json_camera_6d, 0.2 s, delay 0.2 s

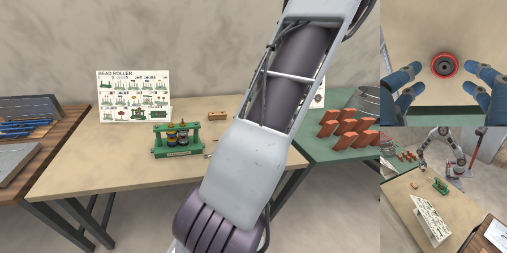R 393 56 708, 0 80 60, -14 -59 79, 62, tips 19 -40 147, 18 39 146, -18 39 146, -18 -39 147. Head -56 37. Camera 530, 0 -80 -60
{"arm": {"position": [0.393, 0.056, 0.708], "rotation": [-0.990, 0.085, -0.114, -0.142, -0.595, 0.791], "gripper": 0.062, "thumb": [0.019, -0.040, 0.147], "index": [0.018, 0.039, 0.146], "middle": [-0.018, 0.039, 0.146], "ring": [-0.018, -0.039, 0.147]}, "head": [-0.969, 0.646]}

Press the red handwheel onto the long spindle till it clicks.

{"arm": {"position": [0.392, 0.075, 0.723], "rotation": [-0.990, 0.084, -0.110, -0.138, -0.595, 0.791], "gripper": 0.063, "thumb": [0.019, -0.040, 0.147], "index": [0.018, 0.039, 0.146], "middle": [-0.018, 0.039, 0.146], "ring": [-0.018, -0.040, 0.146]}, "head": [-0.966, 0.646]}
